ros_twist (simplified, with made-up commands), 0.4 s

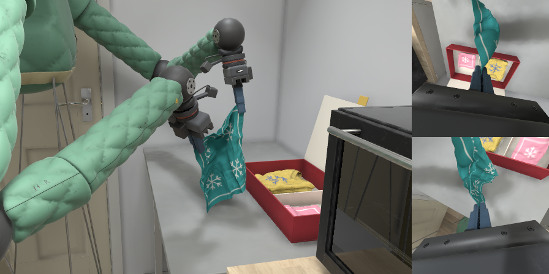R 472 -177 223, 38 36 -85, 53 -84 -12, 2. L 613 -120 311, 16 -13 -98, 17 98 -10, 2. Base. Camera 199 -1071 506, 30 92 -26, 95 -31 1

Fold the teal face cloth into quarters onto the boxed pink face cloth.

right_twist: {linear: {x: -0.040, y: 0.012, z: 0.026}, angular: {x: -0.06, y: 0.37, z: -0.43}}
right_gripper: {position: 0.003}
left_twist: {linear: {x: 0.010, y: -0.031, z: -0.045}, angular: {x: 0.09, y: 0.07, z: 0.12}}
left_gripper: {position: 0.003}
cmd_vel: {linear: {x: 0.000, y: 0.000}, angular: {z: 0.000}}
